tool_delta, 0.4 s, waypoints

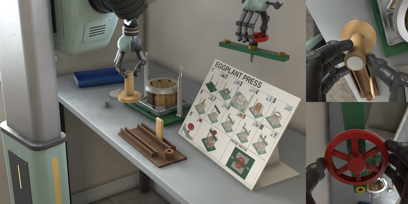R 346 417 1560, 0 100 0, -71 0 -71, 93, tips 0 -57 145, 23 48 146, 0 54 147, -23 50 147. L -88 584 1651, -4 100 0, 98 4 17, 29, tips 0 22 145, 23 -15 145, 0 -25 147, -23 -16 145. Base. Camera 780, 0 39 92, 100 0 0

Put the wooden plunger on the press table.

R499500496500500501485t500537497i500480498m500478500r500480499 L494492576501500507485t500493498i500499500m500511497r500499500 B500500500
